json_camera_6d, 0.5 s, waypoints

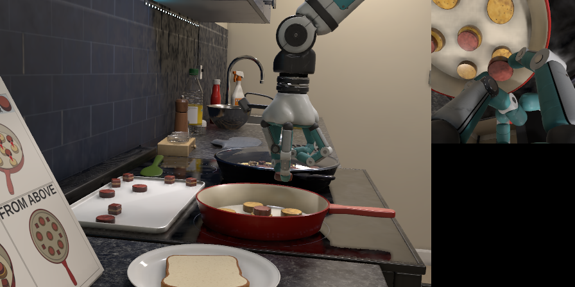R 135 53 977, -5 99 15, 99 3 10, 39, tips 0 28 100, 22 -6 147, 16 22 108, -16 22 108, -22 -7 147. Base. Camera 282, 4 -99 -15
{"arm": {"position": [0.135, 0.053, 0.977], "rotation": [-0.096, -0.156, 0.983, 0.994, 0.033, 0.102], "gripper": 0.039, "thumb": [0.000, 0.028, 0.100], "index": [0.022, -0.006, 0.147], "middle": [0.016, 0.022, 0.108], "ring": [-0.016, 0.022, 0.108], "little": [-0.022, -0.007, 0.147]}, "base": [0.000, 0.000, 0.000]}

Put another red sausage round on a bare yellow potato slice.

{"arm": {"position": [0.153, 0.074, 0.972], "rotation": [-0.096, -0.152, 0.984, 0.995, 0.026, 0.101], "gripper": 0.039, "thumb": [0.000, 0.028, 0.100], "index": [0.013, -0.005, 0.143], "middle": [0.016, 0.022, 0.108], "ring": [-0.016, 0.022, 0.108], "little": [-0.014, -0.006, 0.144]}, "base": [0.000, 0.000, 0.000]}
